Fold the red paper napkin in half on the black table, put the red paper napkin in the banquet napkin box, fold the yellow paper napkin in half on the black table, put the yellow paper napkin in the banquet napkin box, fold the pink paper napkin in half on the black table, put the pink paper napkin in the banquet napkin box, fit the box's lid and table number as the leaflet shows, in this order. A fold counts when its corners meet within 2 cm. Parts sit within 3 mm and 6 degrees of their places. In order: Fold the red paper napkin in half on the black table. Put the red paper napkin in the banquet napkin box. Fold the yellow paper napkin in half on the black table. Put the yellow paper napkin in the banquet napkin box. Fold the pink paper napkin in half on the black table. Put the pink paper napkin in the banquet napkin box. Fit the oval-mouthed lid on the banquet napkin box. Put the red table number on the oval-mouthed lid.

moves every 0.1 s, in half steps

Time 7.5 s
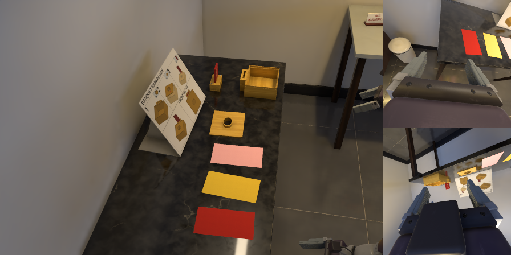C542 R653762562432562540447497415094e690657532 L560765393422555529531495595094e633671387

hold
B501497504
B505491514
R500500502 B510482528
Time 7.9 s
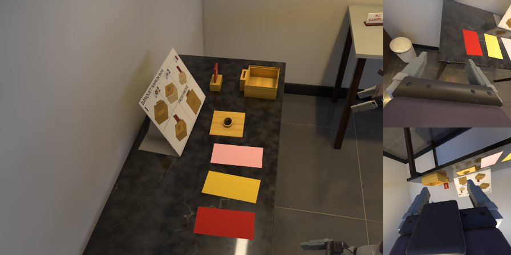C542 R650761563431562538450497414094e688657534 L561765392421555527529494596094e633671387

B515473542
L495500507 B519465555
B523459565
B526455572
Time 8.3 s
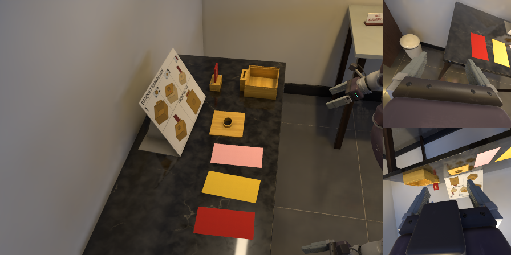C542 R623762572426562526465497406094e668657547 L563765388418555514513495599094e636671394

B528452576
B529452577
B528452576
B526455571
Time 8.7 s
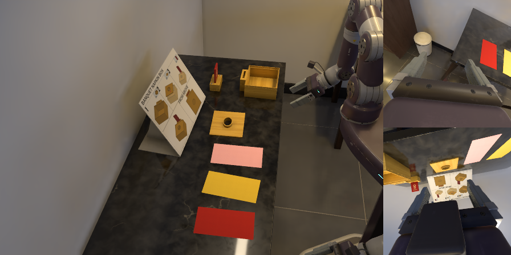C542 R585762575422562509486497401094e635657561 L567765382417555495491495599094e637671404

B523460563
B519467553
B514474541
B509483527
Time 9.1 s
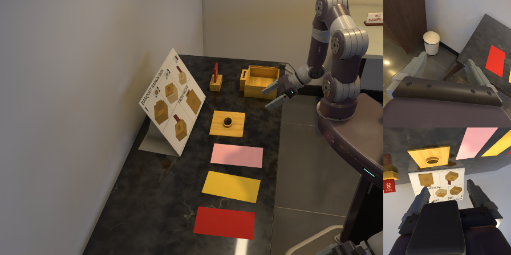C542 R561762572422562498500497400094e610657565 L570765379419556483477495597094e637671411

B504492512
hold
hold
hold
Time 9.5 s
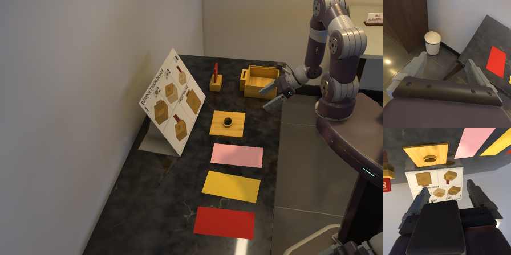C542 R560762572422562497501497400094e606657566 L571765379419555482476495597094e637671412

hold
hold
hold
hold
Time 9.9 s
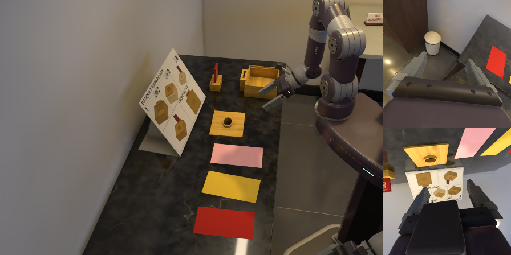C542 R559762572422562497501497400094e606657566 L571765379419556482476495597094e636671413

R502498498
hold
hold
hold
R495500495502494500500
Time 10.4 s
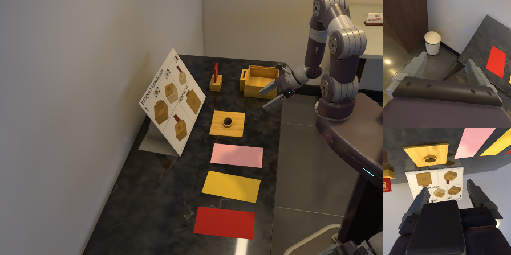C542 R559762572422562497502497400094e606657566 L571765379419555483476495597094e636671413

R485500488506482501500
R474502479510468499500
R464504467514452500500
R455508456520438501500e453508508
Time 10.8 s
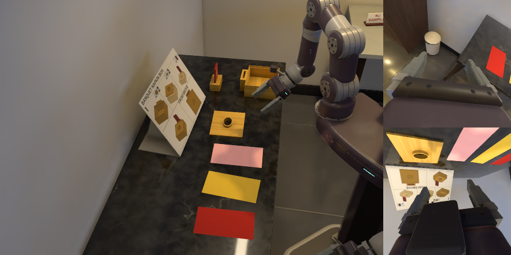C542 R553763567425563481528505404094e602658567 L571765379419555483476495597094e636671413

R451512443524426503500e443508507
R448514435528414505500e429512503
R447520425531402508500
R448524417533394512500
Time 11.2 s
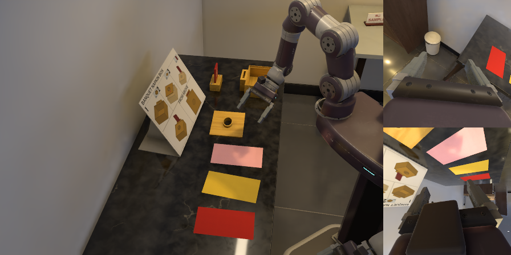C542 R542767553445568452579524444094e587660567 L571765379419555483476495597094e636671412

R449528409534384514500
R452534403536378519500
R454538401535372523500
R454542399535368529500
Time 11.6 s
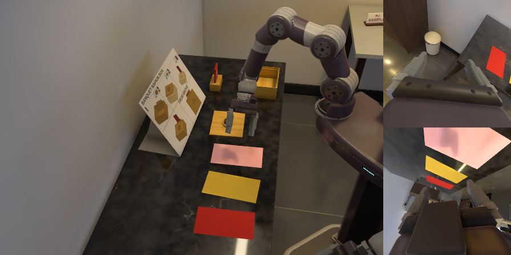C542 R532775534486578439586540532094e567665556 L571765379419556482476495597094e636671412

R455544396532366530500
R453544391530366534500
R450542385528368536500
R451538379524372535500
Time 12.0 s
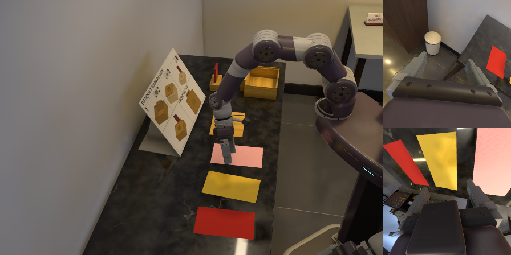C542 R521784512518590461510538592094e551673534 L571765379419556482475495597094e636671412

R454534371522378535500
R460530368518384535500
R469526363514392534500
R477520366510402532500
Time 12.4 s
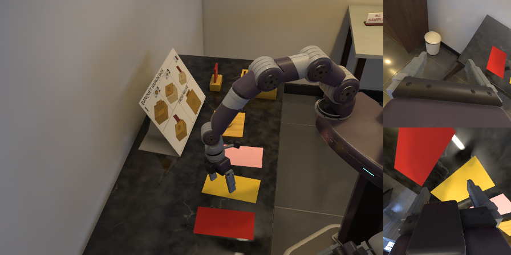C542 R513791485517598488432520571094e547682508 L571765379419556482475495597094e636671412

R484516373508414529500
R492510384507426525500
R501508399505438521500
R502504422504452517500
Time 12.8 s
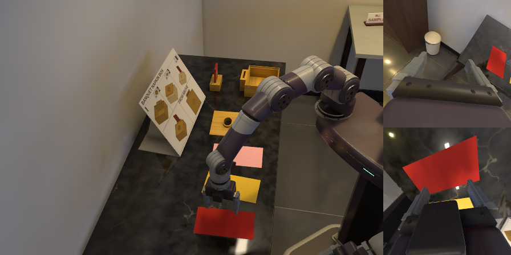C542 R511794462505600500404505528094e551688489 L571765379419556482476495597094e636671412

R505502446500468512500
R504500470499482508500
R501498490
R500498498
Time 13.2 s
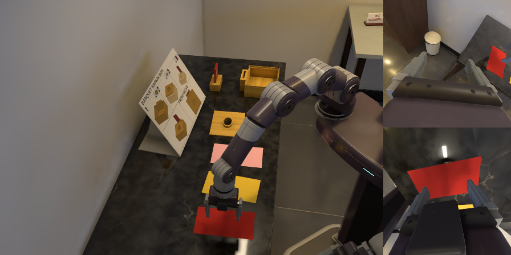C542 R511794457500600500401500517094e554689484 L571765379419556483476495597094e636671412

hold
hold
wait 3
R503496504
hold
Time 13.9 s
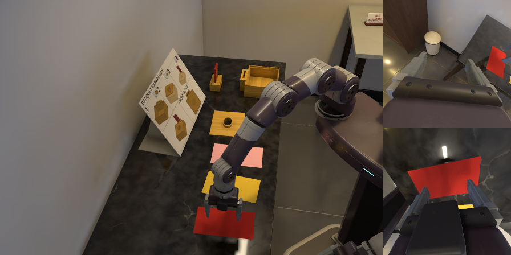C542 R511794457500600500402500517094e554689484 L571765379419556483476495597094e636671412

hold
R502500502500500500460
R503512506500498500460
R507524511500498500460
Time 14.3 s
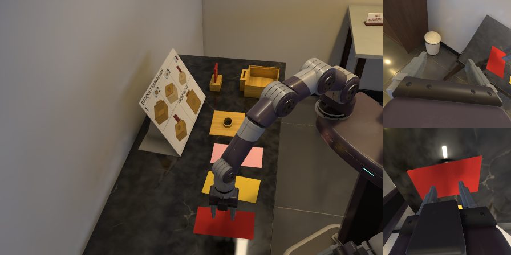C542 R511796458500600500401500517054e554689485 L571765379419556483476495597094e636671412

R512536516500498500470
R512540518
R510538513
R505528507
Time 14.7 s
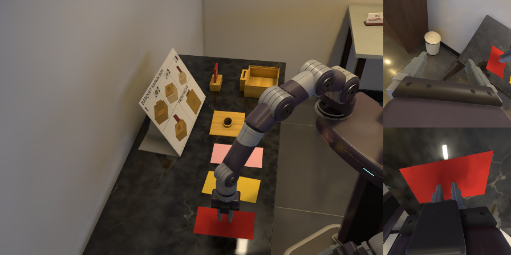C542 R513804460500600500401500516024e553693485 L571765379419556483476495597094e636671412

R504516502
R500504502
hold
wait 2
R502500502
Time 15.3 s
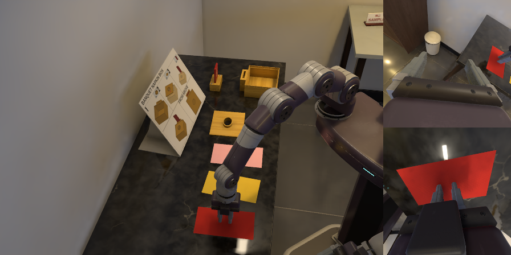C542 R513805460500600500401500516024e552695485 L571765379419556483476495597094e636671412

R502502500
R502506500
R502508502
R502508502
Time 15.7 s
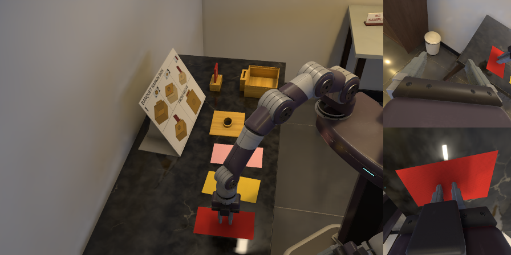C542 R513806460500600500401500516024e552696485 L571765379419556483476495597094e636671412

R502508502
R502508500
R502498502
hold
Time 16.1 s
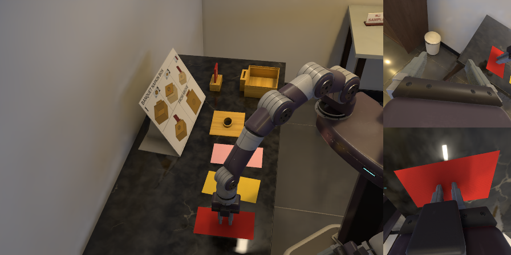C542 R513807460500600500401500516024e552697484 L571765379419555483476495597094e636671412

hold
hold
hold
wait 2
R500502500
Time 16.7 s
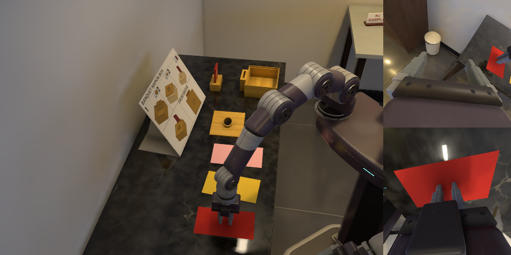C542 R513807460500600500401500516024e552697485 L571765379419556483476495597094e636671412

R500504500500500500476
R502504502
hold
hold
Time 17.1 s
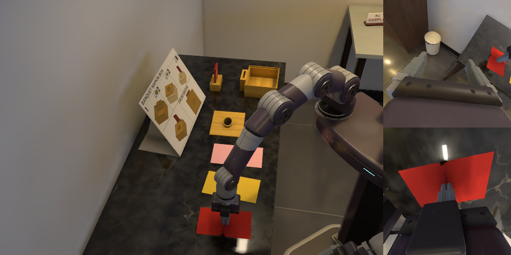C542 R513807460500600500401500516002e552697484 L571765379419555483476495597094e636671412

R502500502
R504486502
R506466501
R512448500
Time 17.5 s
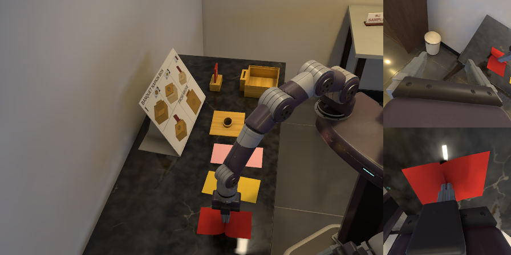C542 R514803460500600500401500516002e553694485 L571765379419556483476495597094e636671412

R518440498
R527432497
R535428496
R541430495
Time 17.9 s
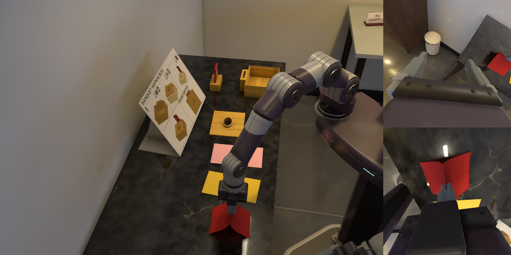C542 R520789459499600500401499516002e558682485 L571765379419556483476495597094e636671412

R545436496
R545454496
R539474497
R525490497
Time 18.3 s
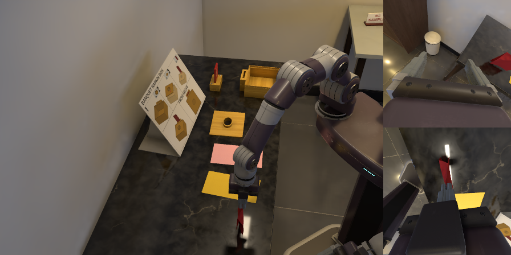C542 R528781458500600500401500516002e564672486 L571765379419555483476495597094e636671412

R510496499
hold
hold
hold
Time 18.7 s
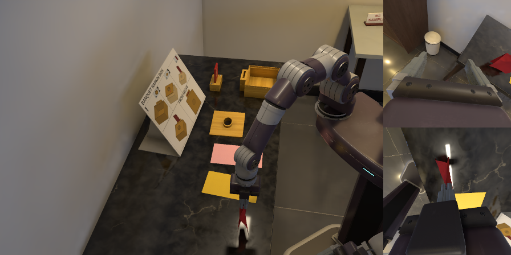C542 R528781458500600500401500516002e565671486 L571765379419556483476495597094e636671412

hold
hold
R481506506
R461516509
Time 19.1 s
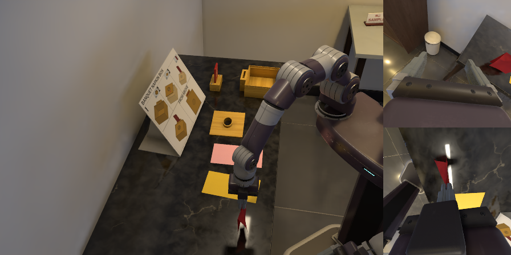C542 R526782458500600500401500516002e564672486 L571765379419555483476495597094e636671412

R444522511
R438526510
R436530510
R438534512
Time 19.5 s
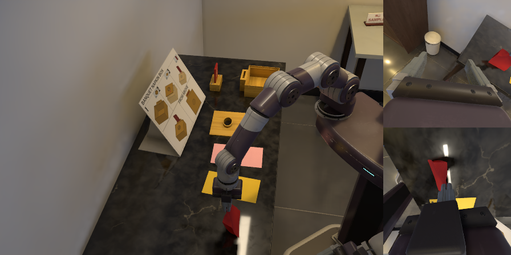C542 R513788460501600500401501516002e556681487 L571765379419556483476495597094e636671412

R440536511
R442538511
R450540510
R457540509
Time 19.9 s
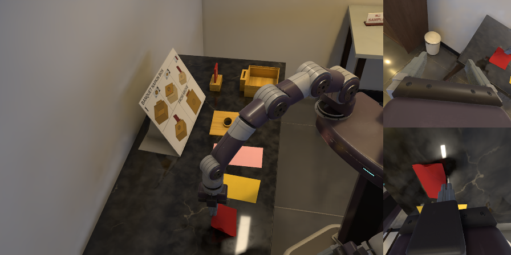C542 R501797462501600500401501516002e549694488 L571765379419556483476495597094e636671412

R465536506
R473530507500500502525
R485518504
R494506501
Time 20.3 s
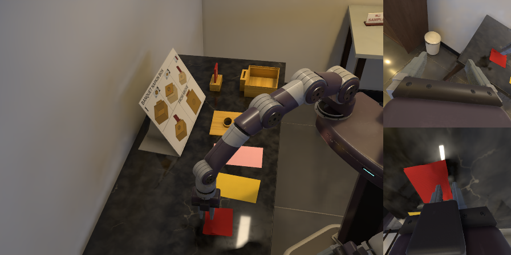C542 R496802463501600500401501516027e546703489 L571765379419556483476495597094e636671412

hold
hold
R502492498494500501500
R500488498486500502500
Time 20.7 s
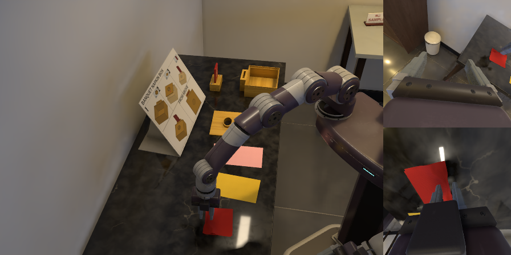C542 R496802463500600497401500516027e546703489 L571765379419556483476495597094e636671412

R498482498479500503500
R498480498477500505500
R498480498475500505500
R498480498475500503500
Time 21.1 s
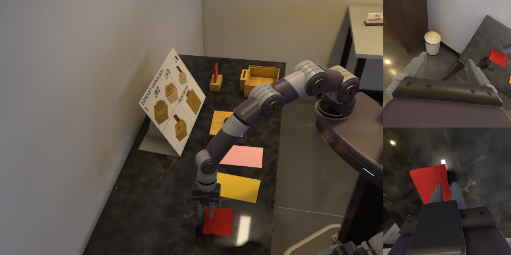C542 R496798462497598481401500516027e546697493 L571765379419555483476495597094e636671412

R498480498477500503500
R498480498477500503500
R498480498475500503500
R498480498475500503500
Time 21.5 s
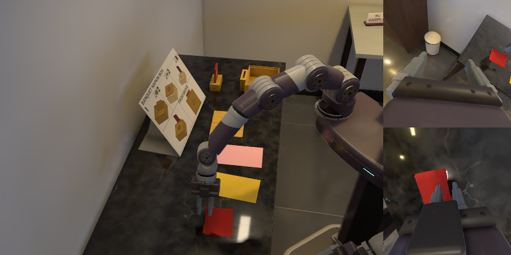C542 R495794461494593464401500516027e546693498 L571765379419556483476495597094e636671412

R500482498479500503500
R500484498484500502500
hold
R502496500496500499500
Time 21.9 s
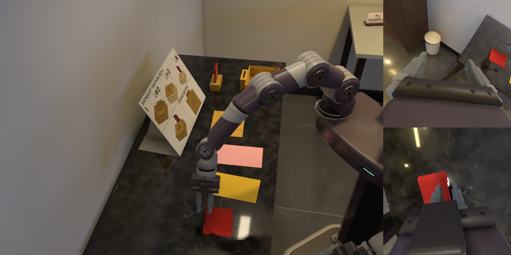C542 R495792460493589456401500516027e547692502 L571765379419556483476495597094e636671412

hold
hold
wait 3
R504514501500494500500
R506532501500490500500
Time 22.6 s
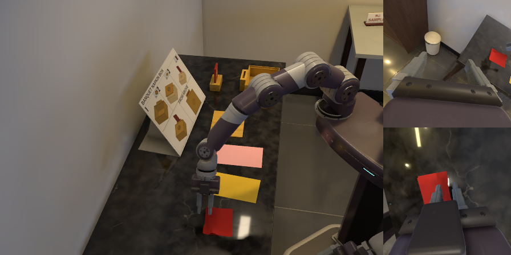C542 R496794460494589455401501514027e547693502 L571765379419555483476495597094e636671412

R508544503500490500500
R506544503500490502500
R504540502
R502530502
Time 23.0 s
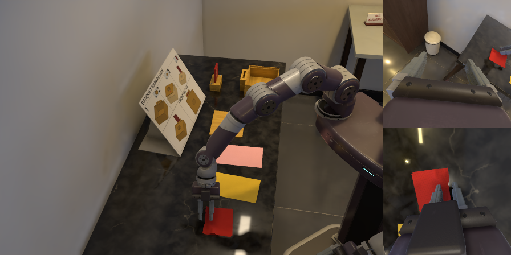C542 R496803460496589455400500508027e545702502 L571765379419556483476495597094e636671412

R502516502
hold
hold
R502498500500500500473
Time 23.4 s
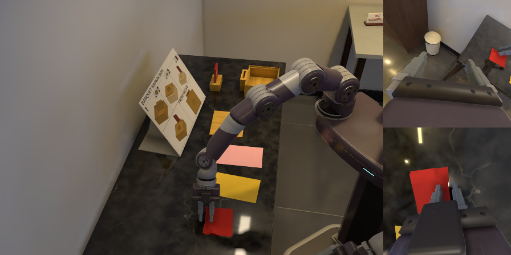C542 R496805460496589455400500508025e545704502 L571765379419556483476495597094e636671412

hold
hold
hold
R502494502
R502474502
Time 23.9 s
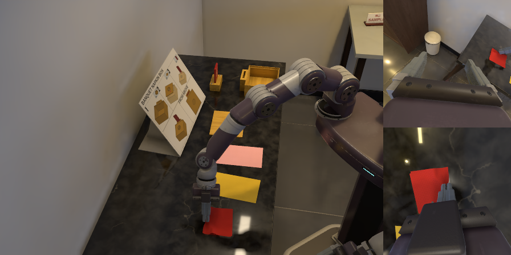C542 R496805460496589455400500508002e545704502 L571765379419556483476495597094e636671412

R502452502500502500500
R503430506500506500500
R507418511500510500500
R509404521500514498500
